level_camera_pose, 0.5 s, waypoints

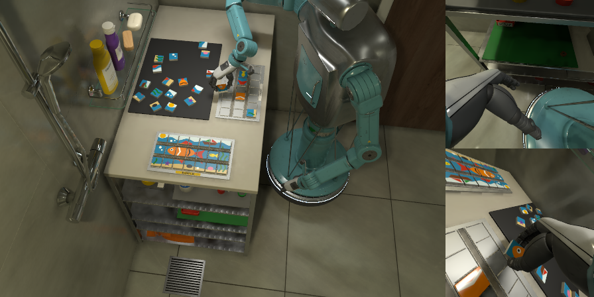R -7 1356 1192, 0 100 0, -98 0 -19, 35, tips 15 21 125, 21 72 126, 4 72 126. L 335 1747 939, 24 75 62, 82 -50 29, 96, tips 15 12 123, 21 -106 124, 4 -106 125. Base. Camera 2219, 0 84 54, 100 0 0
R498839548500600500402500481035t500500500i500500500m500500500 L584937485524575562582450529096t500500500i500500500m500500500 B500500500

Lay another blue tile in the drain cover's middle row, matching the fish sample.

R517844535500600500401500511021t501512498i500493499m500497499
